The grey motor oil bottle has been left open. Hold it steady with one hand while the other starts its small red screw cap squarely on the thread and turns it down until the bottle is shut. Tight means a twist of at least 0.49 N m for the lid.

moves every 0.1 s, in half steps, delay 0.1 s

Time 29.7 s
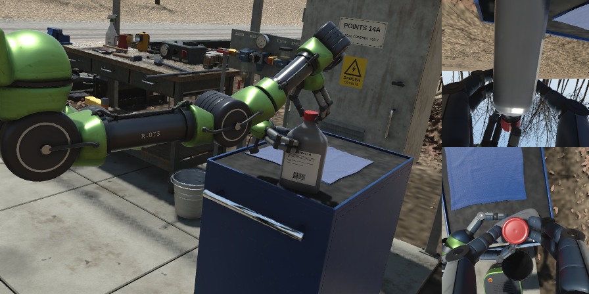C519 R573571554527592530574500433038t500472645i512527647m488527646e508560480 L567594557589517459542500591049t500532645i512466647m488466647e430588530

R496498498500514500500t500505500i500495500m500495500 Lt500477494i500523494
R494500500500550500500t500506498i500496499m500496499
R494500502500582500500t500518494i500487496m500487496
R492500504500602500500t500528487i500480492m500479492
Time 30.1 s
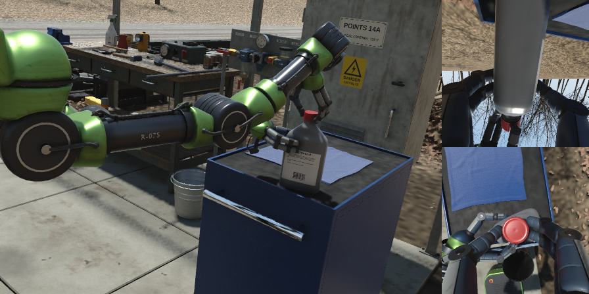C519 R573571554530592527568500426033t500474646i512524647m488525647e508561480 L567594557589517459542500591049t500533645i512466646m488466647e430588530

R492498504500612498500t500527488
R494498506500614498500t500526489i500480493m500479493
R496498506500616498500t500525490i500479493 L494498498500500502500
R498498506500616498500
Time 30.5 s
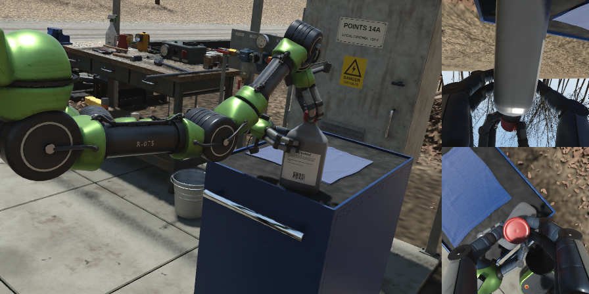C519 R572571554539592506516499401030t500477644i512524646m488524646e502571486 L567593557589517458542500591049t500533645i512466646m488466647e430588530

R498498506500616498500
R498498504500616496500
R498496504500598496500t500513496i500489497m500489497
R498496502500566496500t500499500i500499500m500499500
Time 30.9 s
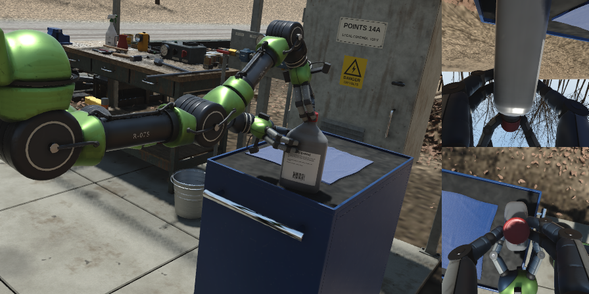C519 R573571555535592482456499410030t500477644i512524646m488524646e496566493 L567594557589518458542500591049t500533645i512466646m488466647e430588530

R496496498500516496500t500498500i500501500m500501500
R496498494502464498500t500498500i500503500m500503500
R494498492502422500500t500498500i500504500m500504500
R494498490502392500500t500496500i500505500m500505500
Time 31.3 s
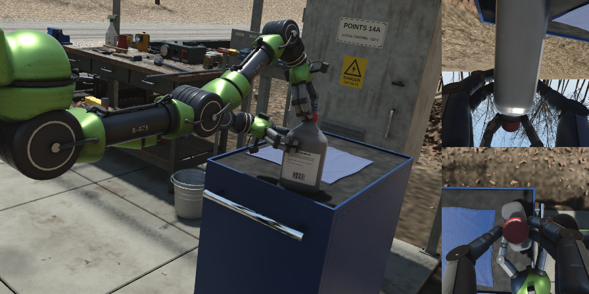C519 R573571555534591479448499414036t500473645i512526647m488526646e494561495 L567594557589518458542500591049t500533645i512466646m488466646e430588530

R494498490500372500500t500495500
R494496490500362500500i500503500
R496496492502356500500t500498501 L496496496
R498496492502356500500
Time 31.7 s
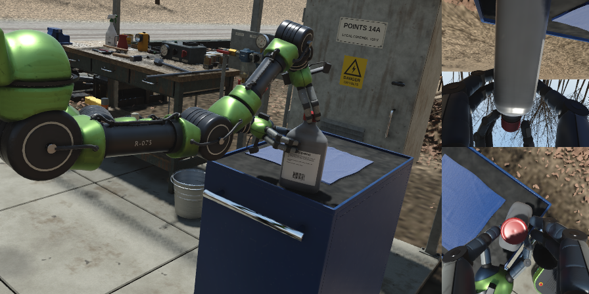C519 R572571554540592503511499401045t500468645i512530647m488530646e500571489 L567594557589518458542500591049t500533645i512466646m488466646e430588530

R498496492504360502500t500502501i500496500m500497500
R498496494504394502500t500510500i500495500m500495500
R494494496504434502500t500505500i500495500
R492496498502470502500t500506500i500495500m500495500
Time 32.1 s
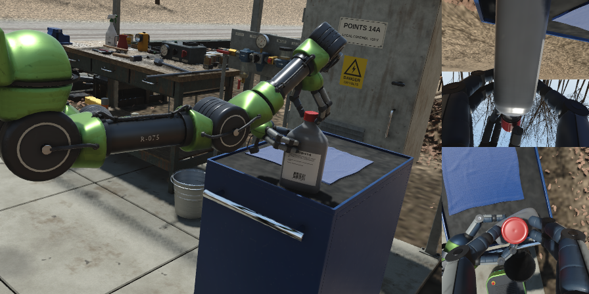C519 R573571554529591528571499430038t500472646i512527647m488528646e507563481 L568594557589518458542500591049t500533645i512466646m488466646e430587530

R494496498500492502500t500499500i500495500m500496500
R494498500500526500500t500501500i500499500m500500501
R494498502500564500500t500512496i500491497m500492498
R492498504500592500500t500524491i500484495m500484495
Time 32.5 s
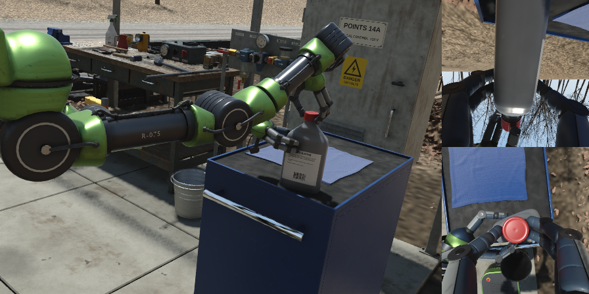C519 R573571553527592530575500434036t500473646i512525647m488526647e508559480 L568594557589518458542500591049t500533645i512466646m488466646e430587530

R492498506500608500500t500529487i500478492m500478492
R492498506500614500500t500526489i500480493
R494496504500616498500i500479493
R496496504500616498500
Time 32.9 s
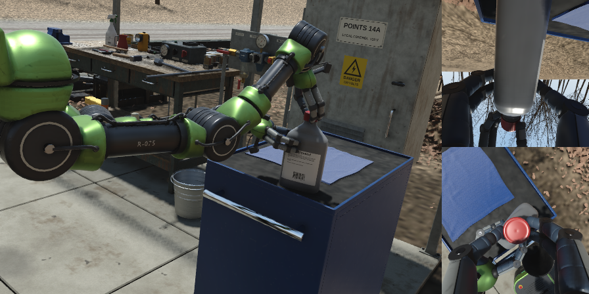C519 R573571554538592509525499403031t500477644i512524646m488525646e503570485 L567593557589518458542500591049t500533645i512466646m488466646e430587530

R498496504500616498500 L494498498
R498496504500616496500t500524490i500480493
R498496504500612496500m500480493
R498496502500584496500
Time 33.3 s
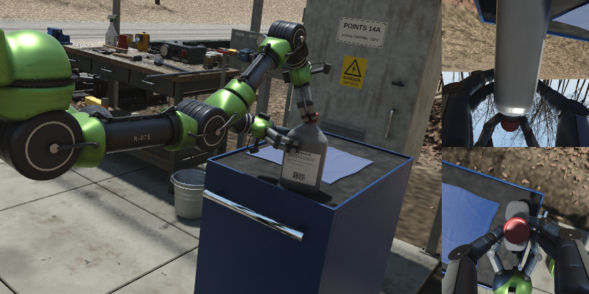C519 R573571554536592485464499407031t500477644i512524646m488525646e497568492 L567593557589518458542500591049t500533645i512466646m488466646e430588530

R498496500500550496500
R496496498
hold
L494496496
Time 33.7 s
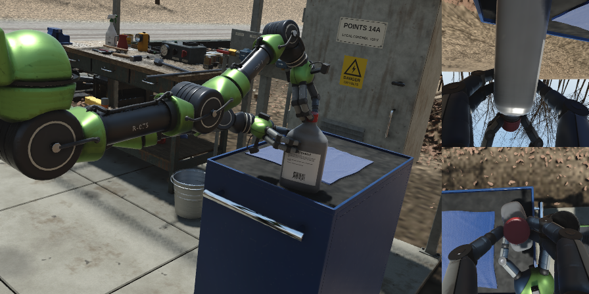C519 R573571555532592475439499421031t500477644i512524646m488525646e493559496 L567594557589518458542500591049t500533645i512466646m488466646e430588530

hold
hold
hold
hold
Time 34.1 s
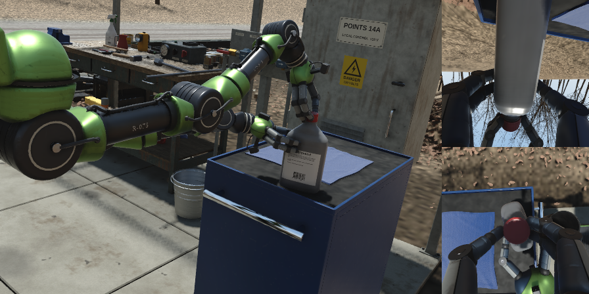C519 R573571555532591475439499421031t500477644i512524646m488525646e493559496 L567594557589518458542500591049t500533645i512466646m488466646e430588530

hold
R494494498
hold
hold
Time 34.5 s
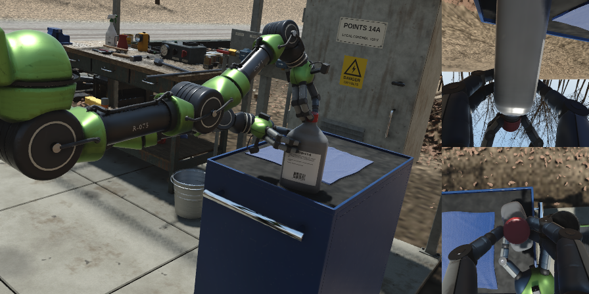C519 R573571555532591475439499421031t500477644i512524646m488525646e493559496 L568594557589518458542500591049t500533645i512466646m488466646e430588530

R494490498502504498500t500519494i500483495m500483495
R494488498502500498500t500507498i500494498m500493498
R492488496502470498500t500499500i500501500m500501500
R490488494500434498500t500498500i500502500m500502500
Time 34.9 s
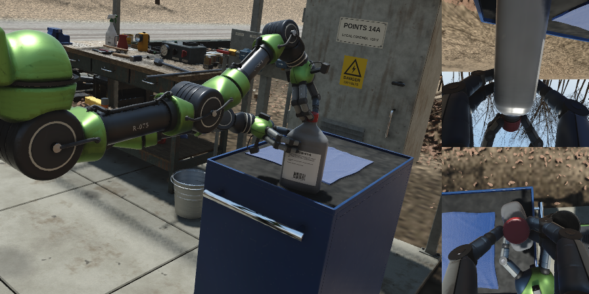C519 R573571555532591475439500421032t500476645i512524647m488525646e493559496 L568594557589518458542500591049t500533645i512466646m488466646e430588530

R490490490500402498500t500498500i500503500m500503500
R492494488500378500500t500497500i500504500m500504500
R494500490500364500500t500496500i500504500m500504500
R496500490500356500500t500495500m500503500
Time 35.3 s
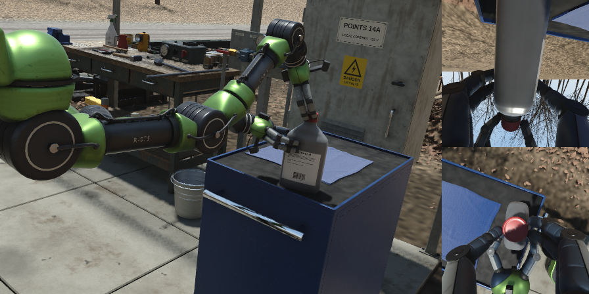C519 R572570554540591493484500401040t500472645i512528647m488528647e497569492 L567594557589518458542500591049t500533645i512467646m488466646e430588530

R496498492500356500500t500496500i500502500
R498496492502364500500t500498500
R498496494502376502500t500504500i500496500m500496500
R498498494502410502500t500511500i500489500m500489500
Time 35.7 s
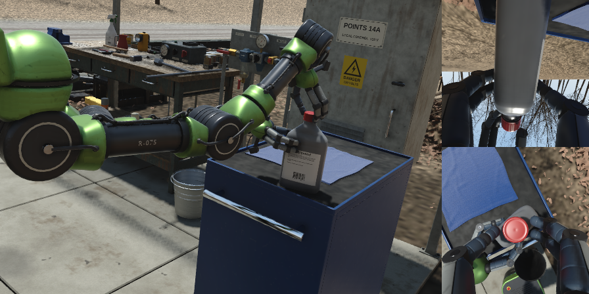C519 R572570554535591522555498417046t500468645i512530647m488530647e505568483 L567594557589518458542500591049t500533645i512466646m488466646e430588530

R496498496502446502500t500511500i500489500m500489500
Rt500504499i500496499m500497499
R494498498500496502500t500514495i500489496m500489496
R492498500500522502500t500526488i500479492m500480492
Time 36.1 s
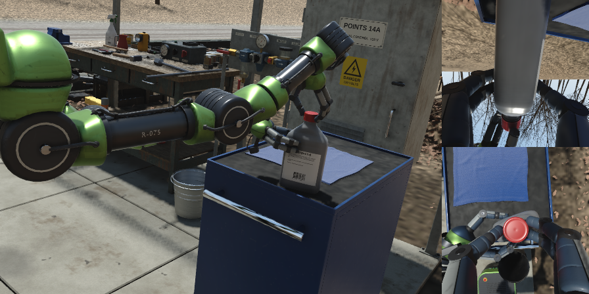C519 R573570553526591532578500437034t500474646i512525647m488524647e508558479 L567594557589518458542500591049t500533645i512466646m488466646e430588530

R492498502500548500500t500530485i500475490m500475490
R492498502500570500500t500529486
R492496502502576500500t500530486i500474490m500474490
R492496500502560500500
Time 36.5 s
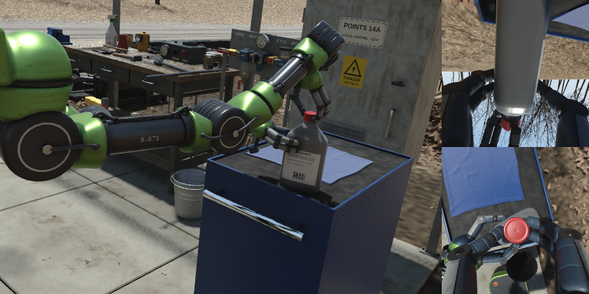C519 R572570554532591524561499421030t500477644i512524646m488524646e507564481 L567593557589518458542500591049t500533645i512467646m488466646e430588530

hold
hold
hold
hold
